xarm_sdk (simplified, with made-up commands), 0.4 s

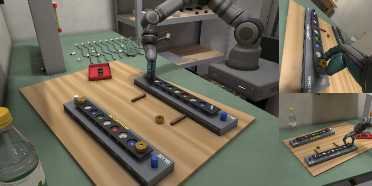R 525 -42 72, 0 0 -100, 52 85 0, 33, tips 12 17 105, 18 62 106, 4 62 105. Base. Camera 911 654 411, -38 -80 -47, -90 44 -3
arm.set_servo_cartesian([524.6, -41.9, 72.4, -179.9, -0.2, 148.7])
arm.set_gripper_position(345)
arm.move_thumb(12.4, 16.6, 104.6)
arm.move_index(17.8, 61.8, 105.6)
arm.move_middle(3.5, 62.0, 105.2)
base.move(0.0, 0.0, 0.0)

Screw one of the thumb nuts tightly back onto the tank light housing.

arm.set_servo_cartesian([523.8, -42.4, 71.2, -179.6, -0.2, 200.6])
arm.set_gripper_position(346)
arm.move_thumb(12.2, 16.3, 104.6)
arm.move_middle(3.6, 62.1, 105.2)
